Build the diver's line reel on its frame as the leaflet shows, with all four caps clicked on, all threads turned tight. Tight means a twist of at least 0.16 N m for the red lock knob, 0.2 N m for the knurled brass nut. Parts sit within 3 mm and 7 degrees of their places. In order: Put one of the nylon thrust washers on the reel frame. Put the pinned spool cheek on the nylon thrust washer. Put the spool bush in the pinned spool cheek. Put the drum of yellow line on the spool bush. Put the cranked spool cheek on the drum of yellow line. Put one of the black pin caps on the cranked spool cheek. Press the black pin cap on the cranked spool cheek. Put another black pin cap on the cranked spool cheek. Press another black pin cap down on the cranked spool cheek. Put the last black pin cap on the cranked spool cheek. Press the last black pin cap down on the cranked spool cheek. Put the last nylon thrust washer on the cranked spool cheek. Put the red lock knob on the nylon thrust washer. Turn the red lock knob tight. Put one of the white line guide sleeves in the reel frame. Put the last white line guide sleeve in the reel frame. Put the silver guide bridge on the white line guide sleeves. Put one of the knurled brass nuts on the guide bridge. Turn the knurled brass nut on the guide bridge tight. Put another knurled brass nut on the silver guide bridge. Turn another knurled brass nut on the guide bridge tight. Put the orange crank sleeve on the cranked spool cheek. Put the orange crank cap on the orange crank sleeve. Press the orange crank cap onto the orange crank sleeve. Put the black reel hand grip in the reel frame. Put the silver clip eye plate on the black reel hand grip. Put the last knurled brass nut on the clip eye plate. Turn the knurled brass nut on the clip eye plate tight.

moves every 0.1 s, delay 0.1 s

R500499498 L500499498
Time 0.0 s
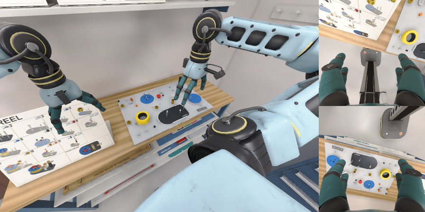C546 R530569336500600500427500432112t519434631i519566631m481566631r481434631e595525298 L431571307500600500573500568112t519566631i519434631m481434631r481566631e404528236 E457546

L495500495502500502500
L486502490505500505500
L473504482510500509500
L460506474514500513500
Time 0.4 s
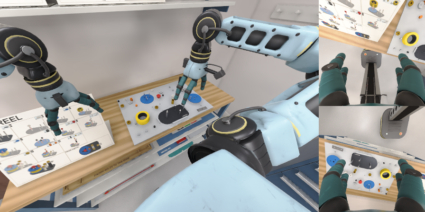C546 R530569336500600500427500432112t519434631i519566631m481566631r481434631e595525297 L428571305496600504573500568112t519566631i519434631m481434631r481566631e402528234 E457546

L450507467518500517500
L444508463520500519500
L444509463521500520500
L448509465519500519500
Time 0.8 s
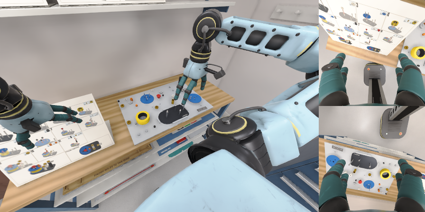C546 R530569336500600500427500432112t519434631i519566631m481566631r481434631e595525298 L410574296476594526573499568112t519566631i519434631m481434631r481566631e391528215 E457546

L458508471516500516500
L469506478511500511500
L481504486507500507500
hold
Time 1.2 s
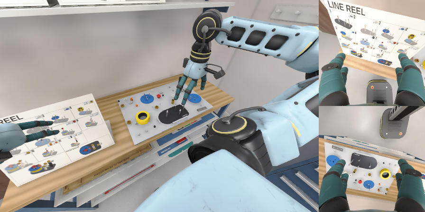C546 R530569336500600500427500432112t519434631i519566631m481566631r481434631e595525298 L394577286460580544573499568112t519566631i519434631m481434631r481566631e385534192 E457546

hold
hold
hold
hold
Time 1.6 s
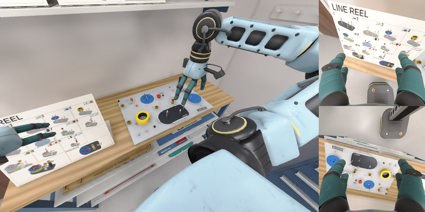C546 R530569336500600500427500432112t519434631i519566631m481566631r481434631e595525298 L393577286459580545573500568112t519566631i519434631m481434631r481566631e385535191 E457546

L500499498
hold
L500499498
L500499498
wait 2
R500500499
R499501500500497501500
R496505504501490503500e501510508
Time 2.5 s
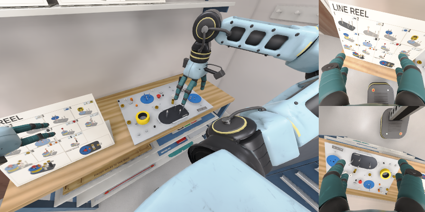C546 R530569336500600500427500432112t519434631i519566631m481566631r481434631e595525298 L393577286459580544573500568112t519566631i519434631m481434631r481566631e385535191 E457546

R490511509502480506500e502521515
R481517514503469509500e501532524
R470522517506458511500e496540532
R457524518510447512500e487545540
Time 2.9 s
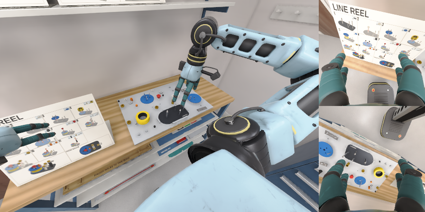C546 R525573340492600501449496414112t519434631i519566631m481566631r481434631e596531303 L393577286459580544573500568112t519566631i519434631m481434631r481566631e385535191 E457546

R443524516515436511500e477544546
R429521512520427508500e465540552
R417515506527421505500e452533553
R409509498533418502500e442520551 Le500500500
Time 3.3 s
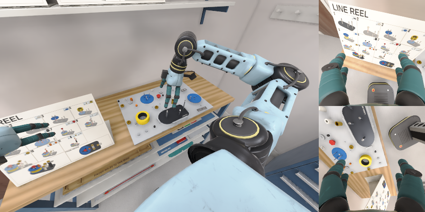C546 R504582346477597505526511404112t519434631i519566631m481566631r481434631e589546318 L393577285459580544573500568112t519566631i519434631m481434631r481566631e384535191 E457546

R407501490538417499500e435506544 Le500500500
R411494484543419494500e433490536
R420489480545424490500e433479527
R431487479545432488500e440473518 Le501497500
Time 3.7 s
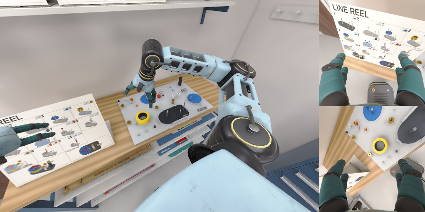C546 R472582344468592521592536482112t519434631i519566631m481566631r481434631e567551335 L394577285459580544573500568112t519566631i519434631m481434631r481566631e385534191 E457546

R444487480542442488500e448472509
R457488483536454489500e460475504
R470491487528467491500e470478500
R482494492518480494500
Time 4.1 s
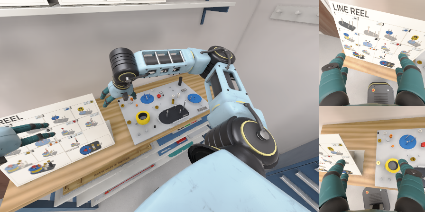C546 R452578338461583540581510557112t519434631i519566631m481566631r481434631e547541340 L394577285459580544573500568112t519566631i519434631m481434631r481566631e386534191 E457546

R492497496509490497500
hold
hold
hold
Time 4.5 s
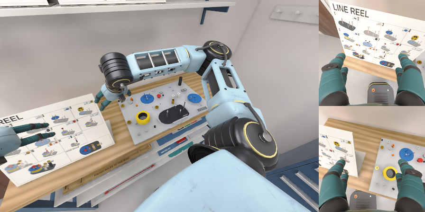C546 R449577337459580544573500568112t519434631i519566631m481566631r481434631e543537340 L394577285459580544573500568112t519566631i519434631m481434631r481566631e385534191 E457546

hold
R501499499
hold
R502498498
hold
R501499499
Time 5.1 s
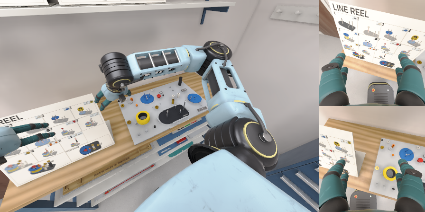C546 R449577337459580544573500568112t519434631i519566631m481566631r481434631e543537340 L394577285459580544573500568112t519566631i519434631m481434631r481566631e385534191 E457546

hold
hold
hold
B501495498
B503486494
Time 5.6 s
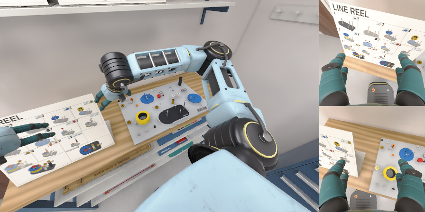C546 R449577337459580544573500568112t519434631i519566631m481566631r481434631e543537340 L394577285459580545573499568112t519566631i519434631m481434631r481566631e386534191 E457546

B505476490
B507467486
B509459483
B510451480
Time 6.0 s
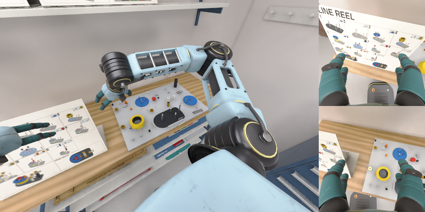C545 R449577338459580544573500568112t519434631i519566631m481566631r481434631e542538339 L394577286459580545573499568112t519566631i519434631m481434631r481566631e385534190 E457546

B511445477
B511441475
B512437474
B513435473
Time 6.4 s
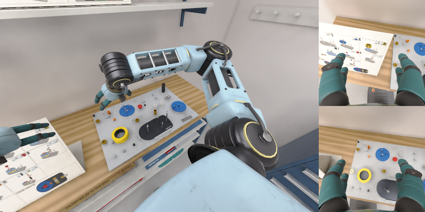C546 R449577337459580544573500568112t519434631i519566631m481566631r481434631e540537338 L394577285459580544573500568112t519566631i519434631m481434631r481566631e384534187 E457546

B513435473
B512437473
B512440475
B511444477
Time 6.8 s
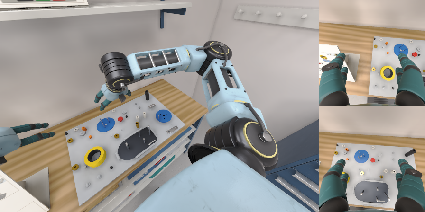C546 R449577337459580544573500568112t519434631i519566631m481566631r481434631e543537339 L394577285459580544573500568112t519566631i519434631m481434631r481566631e385534190 E457546

B510450479
B509457482
B507466486
B505475490
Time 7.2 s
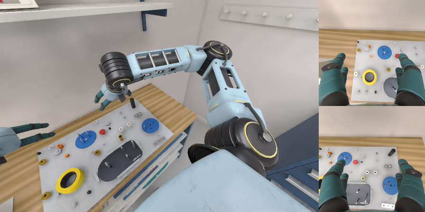C546 R449577337459580544573500568112t519434631i519566631m481566631r481434631e540537337 L393576285459580544573500568112t519566631i519434631m481434631r481566631e384534187 E457546

B503485493
hold
hold
B500500500
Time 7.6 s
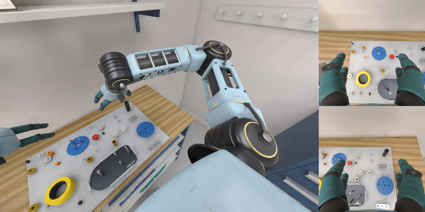C546 R448577336459580544573500568112t519434631i519566631m481566631r481434631e542537339 L393576285459580544573500568112t519566631i519434631m481434631r481566631e385534190 E457546

E510501
E535504
E569509
E601513
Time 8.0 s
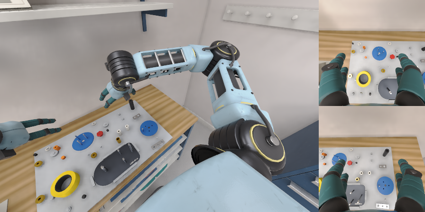C546 R457577340462580547578500562112t519434631i519566631m481566631r481434631e551537336 L398576293463580547578500562112t519566631i519434631m481434631r481566631e383534199 E461547

E620515
E622515
E606513
E574509
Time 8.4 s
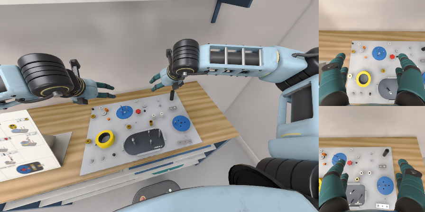C550 R513575347489580559598500519112t519434631i519566631m481566631r481434631e595536300 L439575333489580559598500519112t519566631i519434631m481434631r481566631e382532257 E489550

hold
hold
hold
hold
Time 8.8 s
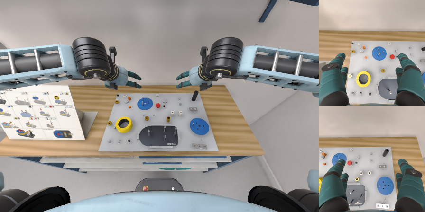C551 R536575343500580560600500499112t519434631i519566631m481566631r481434631e606536280 L460575343501580560600500499112t519566631i519434631m481434631r481566631e389532279 E500552

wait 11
L500500499t500499500i500501500m500501500r500499500
L498503502t500488500i500512500m500512500r500488500
L496508506499500500500
L494512510499499500500t500489500i500511500m500511500r500489500
L493514512498499500500t500489500i500511500m500511500r500489500
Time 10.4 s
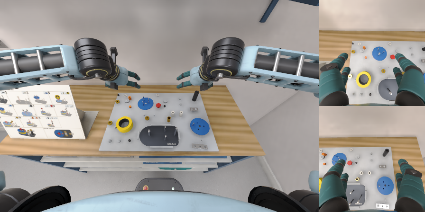C551 R536575343500580560600500499112t519434631i519566631m481566631r481434631e606536280 L459576344501580560600500499098t519557631i519442632m481442632r481558632e389532280 E500552

L492515514t500489497i500511499m500511499r500489499
L492517515498499500500t500489493i500511495m500511495r500489495
L491518516t500486485i500511488m500511488r500489488
L491519516498499500500t500485483i500517482m500517482r500483482
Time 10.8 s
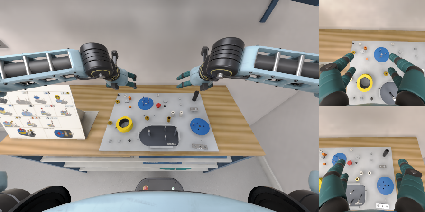C551 R536575342500580560600500499112t519434631i519566631m481566631r481434631e606536280 L457582350500582558600500501069t519542627i519456629m481456629r481544629e390536281 E500552

L491520516t500487486i500514484m500514484r500486484
L490520517498499500500t500491491i500511488m500511488r500489488
L490519517t500493496i500509493m500509493r500491493
L490519517498499500500t500497498
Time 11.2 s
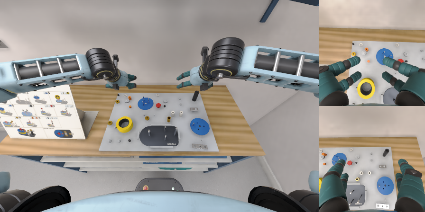C551 R536575342500580560600500499112t519434631i519566631m481566631r481434631e606536280 L454589355499583556600500501039t519527611i519471613m481471613r481529613e390538282 E500552

L491519517t500497499i500503498m500503498r500497498
L491519517498499500500t500499500i500499500m500499500r500501500
L491519517t500499500i500501499m500501499r500499499
L491519517498499500500
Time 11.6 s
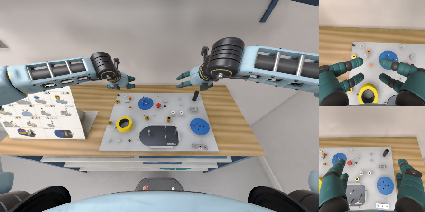C551 R536575342500580560600500499112t519434631i519566631m481566631r481434631e606536280 L450596362499585553600500502030t519522609i519476609m481476609r481524609e392541284 E500552

L491519517
L490519517499499500500i500501500m500501500r500499500
L490519516499499500500e509504508
L491519516498499500500e510505509
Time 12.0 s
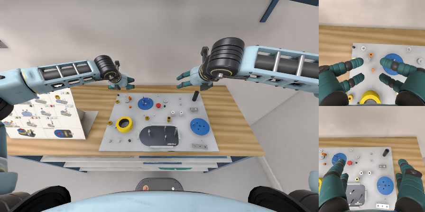C551 R536575342500580560600500499112t519434631i519566631m481566631r481434631e606535280 L447603368498586551600500504029t519522609i519477609m481477609r481523609e394544287 E500552

L491519517498499500500
L491519517498499500500
L491519517
L491519517499499500500
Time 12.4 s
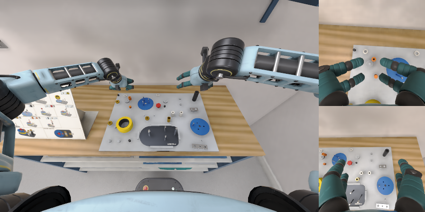C551 R536575342500580560600500499112t519434631i519566631m481566631r481434631e606536280 L444611375497587548600500505028t519522609i519478609m481478609r481522609e397546290 E500552

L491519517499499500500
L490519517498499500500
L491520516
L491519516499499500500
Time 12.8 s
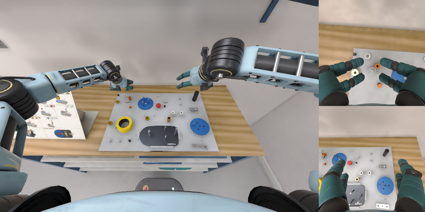C551 R536575342500580560600500499112t519434631i519566631m481566631r481434631e606536280 L440618381497589546600500506028t519522609i519478609m481478609r481522609e402550293 E500552

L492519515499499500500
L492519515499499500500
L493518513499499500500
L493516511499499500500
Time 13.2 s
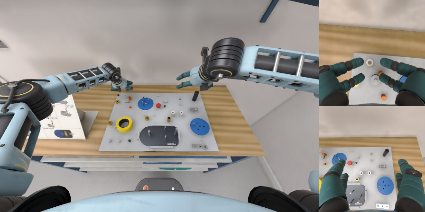C551 R536575342500580560600500499112t519434631i519566631m481566631r481434631e606536280 L437625388497590544600500507028t519522609i519478609m481478609r481522609e407555296 E500552

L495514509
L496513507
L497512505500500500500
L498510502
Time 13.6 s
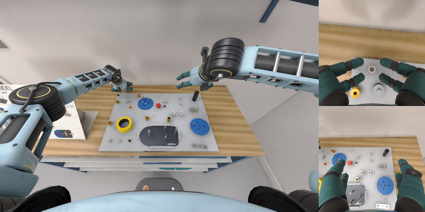C551 R536575342500580560600500499112t519434631i519566631m481566631r481434631e606536280 L435631392496590543600500508028t519522609i519478609m481478609r481522609e413559298 E500552

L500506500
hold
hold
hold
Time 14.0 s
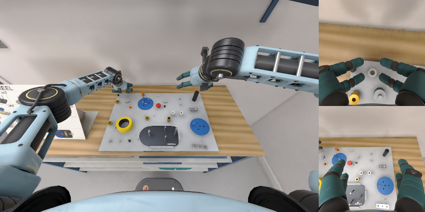C551 R536575342500580560600500499112t519434631i519566631m481566631r481434631e606536280 L435634393497590543600500508028t519522609i519478609m481478609r481522609e415561299 E500552

hold
hold
L500499498
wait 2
L501506498
L502514497
L502518497
L502516498
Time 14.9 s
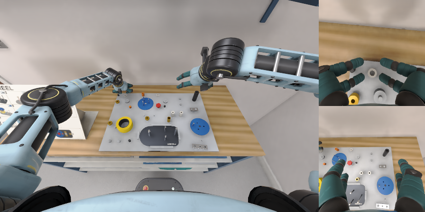C551 R536575342500580560600500499112t519434631i519566631m481566631r481434631e606536280 L435636392496590543600500508028t519522609i519478609m481478609r481522609e416562299 E500552

L501510498
hold
L500500498500499500500
Lt500494500i500506500m500506500r500494500
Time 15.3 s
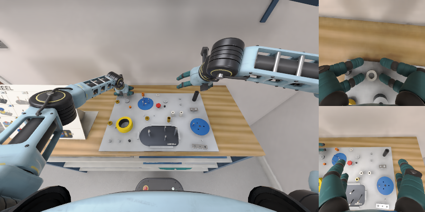C551 R536575342500580560600500499112t519434631i519566631m481566631r481434631e606536280 L435641392496590542600500508028t519522609i519478609m481478609r481522609e417565299 E500552

Lt500495500i500504500m500504500r500496500
Lt500498498i500504498m500504498r500496498
Lt500495500i500505500m500505500r500495500
hold
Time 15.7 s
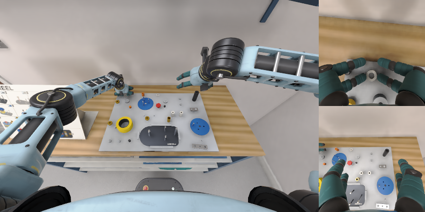C551 R536575342500580560600500499112t519434631i519566631m481566631r481434631e606536280 L435641392496591542600500509020t519518608i519482608m481482608r481518608e418565299 E500552

Li500504501m500504501r500496501
Lt500496500i500505500m500505500r500496500
Lt500499500i500501500m500501500r500499500
Lt500498499i500502498m500503498r500497498
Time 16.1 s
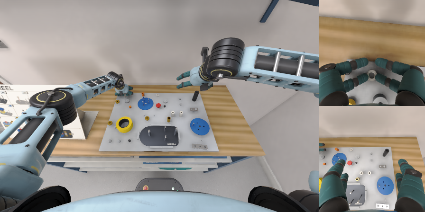C551 R536575342500580560600500499112t519434631i519566631m481566631r481434631e606536280 L435641392496591542600500509010t519513609i519486609m481486609r481515609e418565299 E500552

Lt500498498i500504497m500506496r500494496
Lt500497497i500505496m500506495r500493495
Lt500498498
Li500501499
